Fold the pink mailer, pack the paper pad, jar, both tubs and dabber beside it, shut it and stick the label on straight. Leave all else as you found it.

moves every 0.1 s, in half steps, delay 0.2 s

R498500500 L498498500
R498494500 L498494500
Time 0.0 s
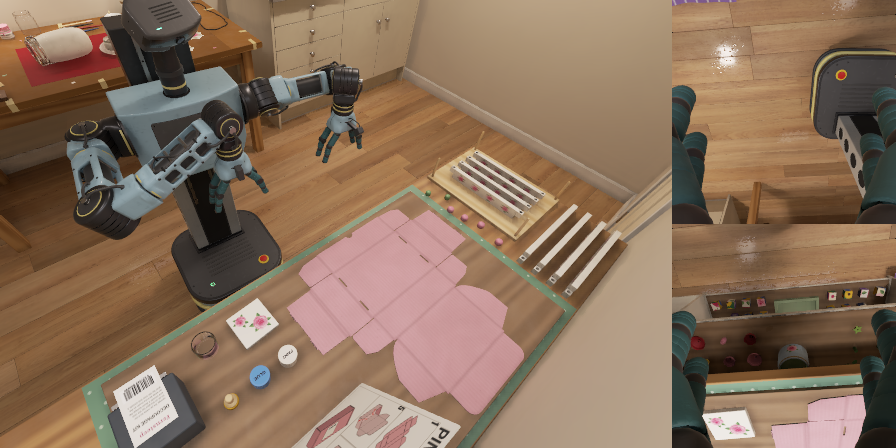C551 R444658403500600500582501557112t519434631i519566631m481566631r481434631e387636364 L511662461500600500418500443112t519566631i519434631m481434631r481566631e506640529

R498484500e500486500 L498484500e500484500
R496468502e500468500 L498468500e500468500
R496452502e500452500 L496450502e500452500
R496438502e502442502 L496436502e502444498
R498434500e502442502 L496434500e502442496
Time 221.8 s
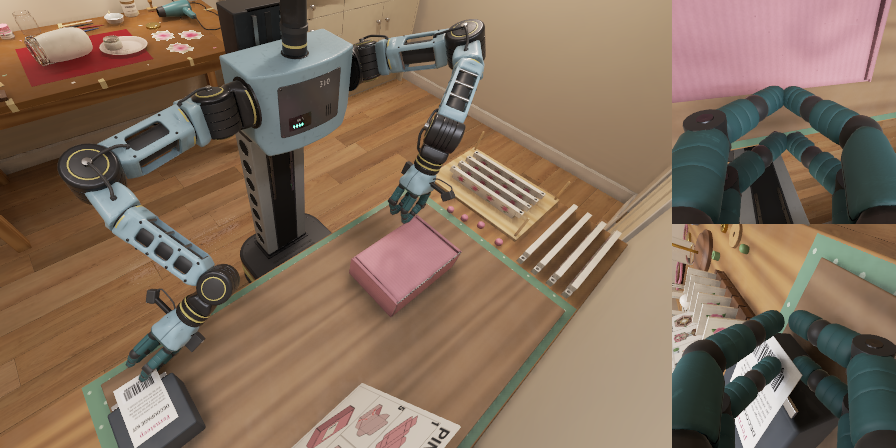C551 R415671298435553446510577563000t519494631i519510631m481513632r481491632e393610366 L550652387478596481426471440000t519506631i519494632m481496631r481509631e585583469

Rm500494499r500500499
Rt500503498i500496498m500497498r500505498
Rt500505498i500494497m500495497r500508497 Lt500497498
Rt500505498
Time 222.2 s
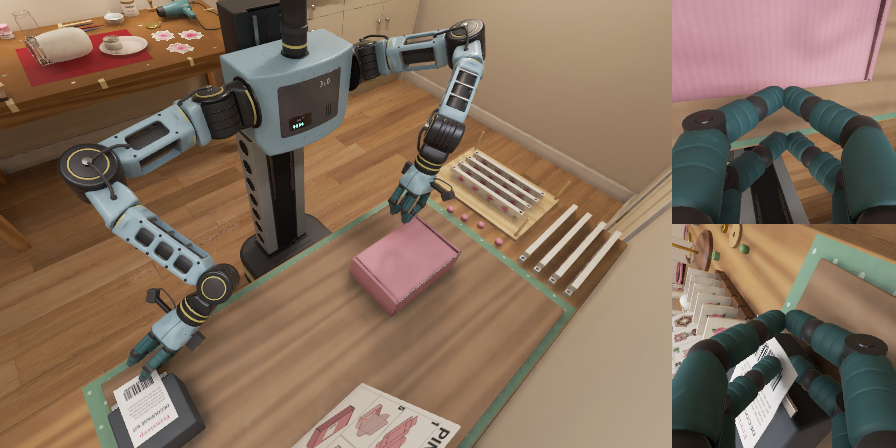C551 R415671299435553446510577563000t519494632i519508632m481508632r481490632e392610366 L550652387478596481426471440000t519506631i519493632m481496631r481509631e585583469

hold
Li500505497
R500490502
R502478502 Lt500497499
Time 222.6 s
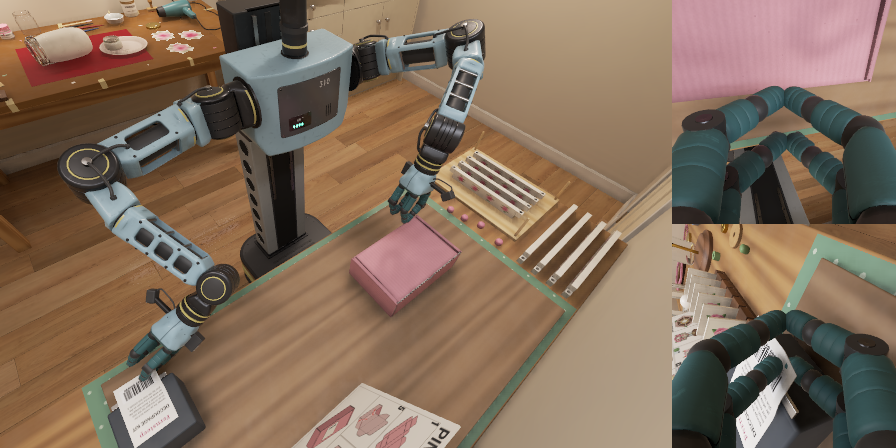C551 R415671298435553446510577563000t519495631i519508632m481508631r481491631e392610366 L549652387478596481426471440000t519506631i519494632m481496631r481509631e585583469

R502462500 Lr500496498
R506446498 Li500505498m500504498
R508428494t500503498i500495497r500506498
R512418488
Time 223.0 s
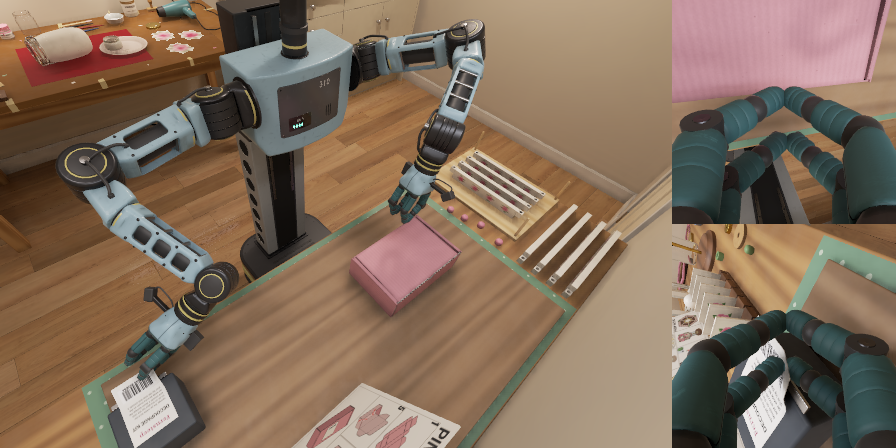C551 R415668298435553446510577563000t519495631i519508632m481507630r481493631e392610367 L549653387478596481426471440000t519506631i519494631m481496631r481509631e585583469

R510436490 Lt500498499i500504498
R506464494
hold
hold
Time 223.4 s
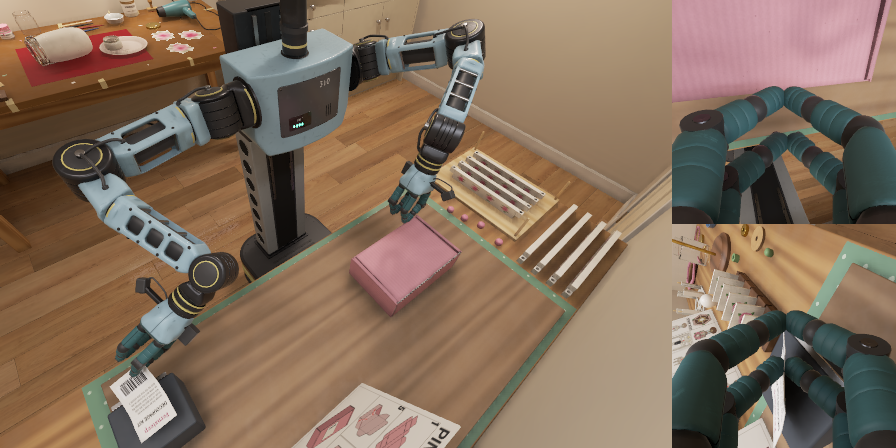C551 R417656296435554446511577563000t519495631i519508631m481507630r481494631e391609367 L550652387478596481426471440000t519506631i519493631m481496631r481509631e585583469

Ri500496498 Lm500503498
hold
Rt500502499 Lr500496498
hold
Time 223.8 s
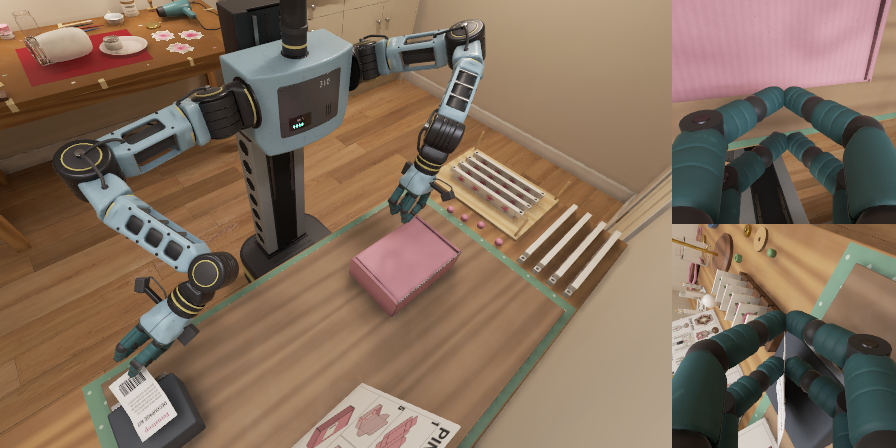C551 R417655296435553446510577563000t519495631i519508631m481507630r481494631e391609367 L549653387478596481426471440000t519506631i519493631m481496631r481509631e585583469

R500486504
R502472502
R520464492500490500500
R548466476500476500500
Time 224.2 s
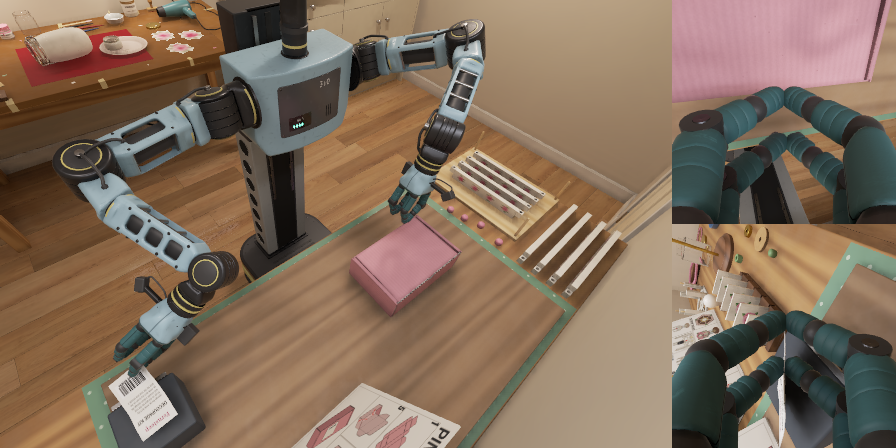C551 R417655296435553446510577563000t519495631i519508631m481507630r481494631e391609367 L550653387478596481426471440000t519506631i519493631m481496631r481509631e585583469

R576470464500462500500
R594470458498454500500
R604470460498448500500
R614470462498444500500
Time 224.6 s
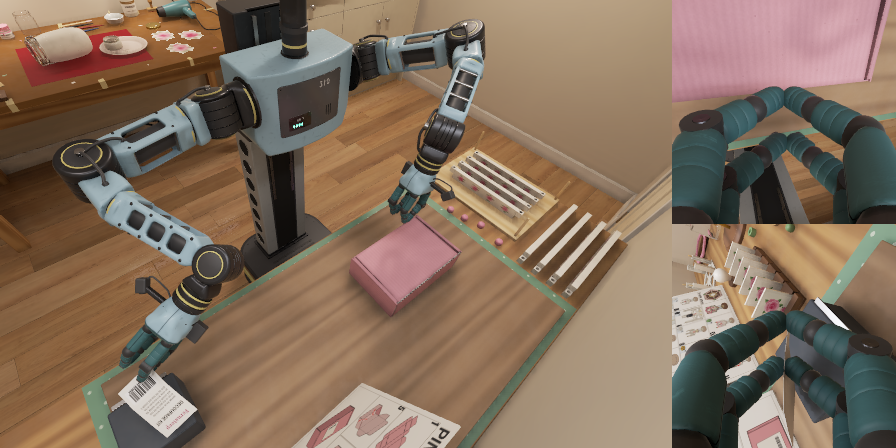C551 R424650292441553439504577564000t519495631i519508631m481507630r481494631e392608366 L549652387478596481426471440000t519506631i519493631m481496631r481509631e585583469

R624470468500442500500i500496498
R630470472500440500500e534480478 Lt500499498
R638470479500438498500e536476478
R644472485498436498500t500502499 Li500503498
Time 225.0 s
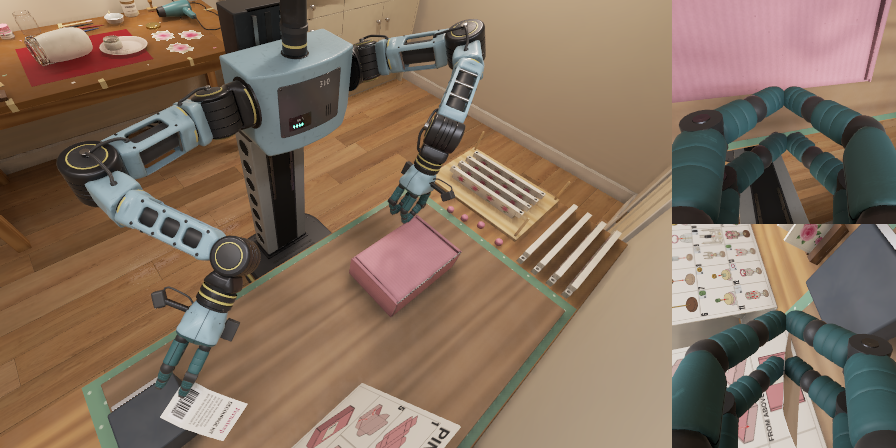C551 R446644284465553423481577561000t519495631i519508631m481507630r481494631e397606362 L549652387478596481426471440000t519506631i519493631m481496631r481509631e585583469

R650472495498434498500 Li500503498
R656474505498432498500 Lr500497498
R660476515500432500500 Lm500503498
R660480525500430500500 Lt500498500
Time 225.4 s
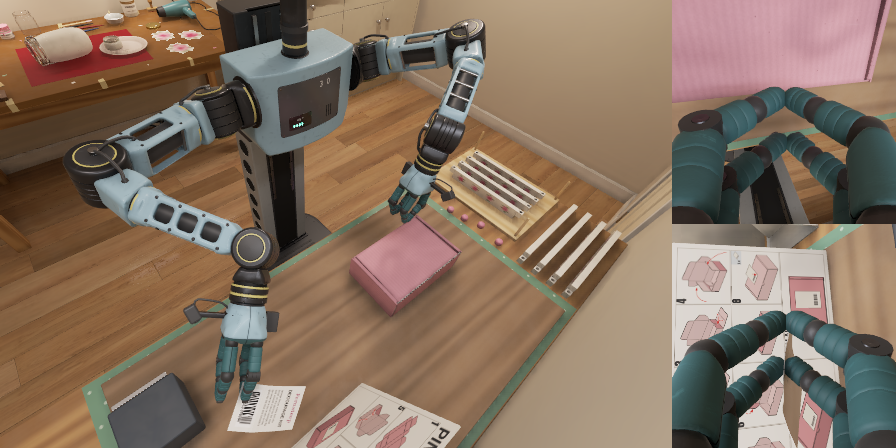C551 R471640281495553415461577551000t519495631i519508630m481507630r481494631e403602359 L550653387478596481426471440000t519507630i519494630m481496631r481509631e585582469

R660482535500430498500
R658486545500428498500i500497499e544486484
R656490557500428498500e550484484
R652494565500428498500e550484486
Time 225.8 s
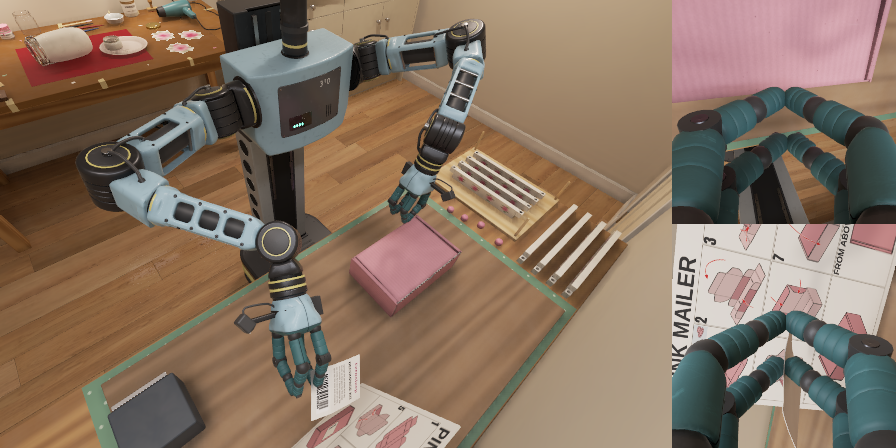C551 R499637285527553420444576532000t519495631i519508630m481507630r481494631e411600355 L550653387478596481426471440000t519507630i519494630m481496630r481509630e585582469

R646498575500428498500e554488486
R638502583500428498500e554488488
R628506590500428498500e554488490
R620508596500428498500e556488492
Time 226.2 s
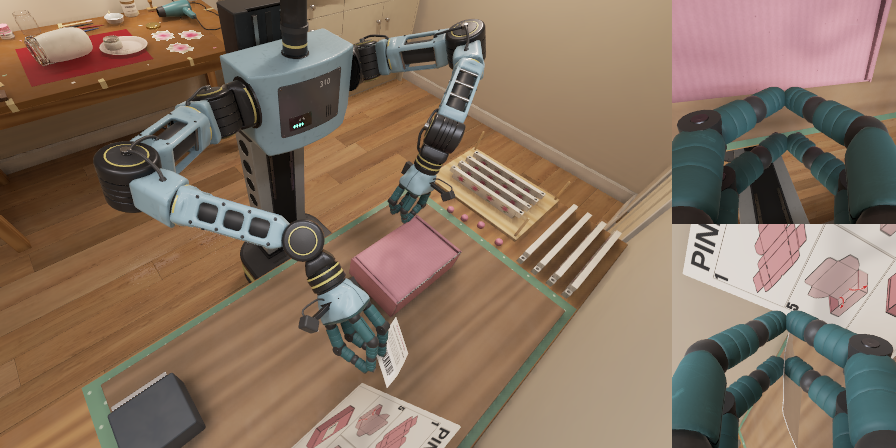C551 R525637296557554437436576507000t519495631i519508631m481507630r481494631e419597353 L550652387478596481426471440000t519507630i519494630m481496630r481509630e585582469

R608512600500430498500e558488494
R600514604500432498500
R588518606500432498500
R578520606500434498500
